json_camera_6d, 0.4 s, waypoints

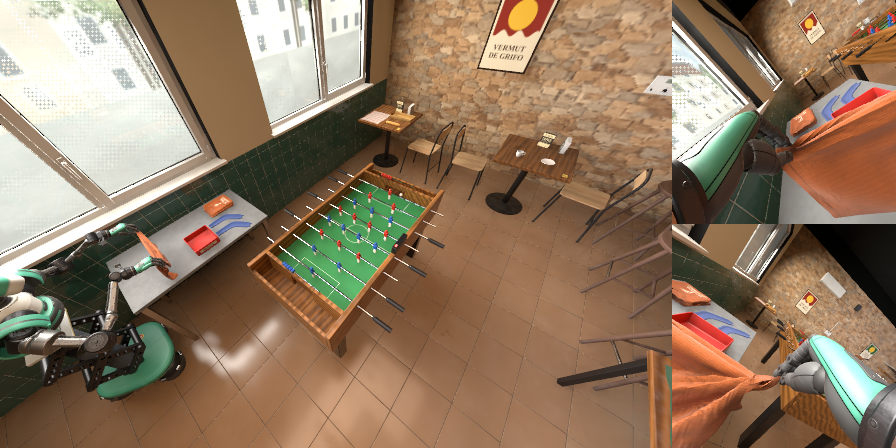R -1124 253 1444, 39 24 89, 51 -86 1, 0, tips 8 46 124, 22 49 125, 1 52 128, -12 47 122, -27 49 109. L -1473 58 1649, 37 25 90, -50 87 -4, 1, tips 15 -41 124, 21 -56 127, 6 -58 126, -13 -48 122, -28 -49 110. Base. Camera 1436, -6 -67 -74
{"right": {"position": [-1.124, 0.253, 1.444], "rotation": [-0.767, -0.443, 0.463, 0.506, -0.863, 0.012], "gripper": 0.000, "thumb": [0.008, 0.046, 0.124], "index": [0.022, 0.049, 0.125], "middle": [0.001, 0.052, 0.128], "ring": [-0.012, 0.047, 0.122], "little": [-0.027, 0.049, 0.109]}, "left": {"position": [-1.473, 0.058, 1.649], "rotation": [0.787, 0.429, -0.443, -0.495, 0.868, -0.040], "gripper": 0.001, "thumb": [0.015, -0.041, 0.124], "index": [0.021, -0.056, 0.127], "middle": [0.006, -0.058, 0.126], "ring": [-0.013, -0.048, 0.122], "little": [-0.028, -0.049, 0.110]}, "base": [0.000, 0.000, 0.000]}

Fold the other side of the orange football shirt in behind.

{"right": {"position": [-1.099, 0.205, 1.422], "rotation": [-0.768, -0.447, 0.459, 0.491, -0.871, -0.027], "gripper": 0.000, "thumb": [0.020, 0.088, 0.100], "index": [0.018, 0.026, 0.113], "middle": [0.005, 0.035, 0.118], "ring": [-0.012, 0.047, 0.122], "little": [-0.027, 0.049, 0.109]}, "left": {"position": [-1.450, 0.008, 1.630], "rotation": [0.787, 0.426, -0.447, -0.478, 0.878, -0.003], "gripper": 0.000, "thumb": [0.021, -0.082, 0.101], "index": [0.019, -0.029, 0.114], "middle": [0.005, -0.044, 0.119], "ring": [-0.013, -0.048, 0.122], "little": [-0.028, -0.049, 0.110]}, "base": [0.000, 0.000, 0.000]}
